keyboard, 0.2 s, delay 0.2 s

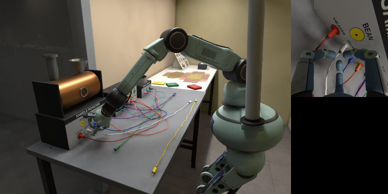R -268 478 852, -56 77 30, 11 -29 95, 20, tips 0 -18 132, 16 9 133, -16 9 132. Base. Camera 534, 0 34 94, 100 1 0

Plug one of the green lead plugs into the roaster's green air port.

> d16 r14 s6 k7 q1 j1
